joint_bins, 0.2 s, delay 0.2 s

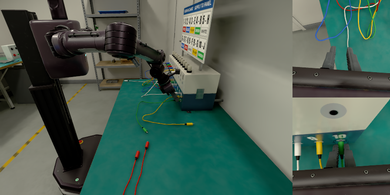R joints 97 51 -115 100 -55 -30 153, 592 -289 61, 53 -18 -83, -32 -95 1, 11. L joints 88 78 -91 116 -53 -1 89, 518 256 140, 45 -35 -82, -62 -79 0, 23. Torso joints 637. Base. Camera 190 -916 449, 29 84 -46, 94 -33 -2

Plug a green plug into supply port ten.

128 129 128 130 128 127 129 1 128 128 128 128 128 128 128 54 128 128 128 128
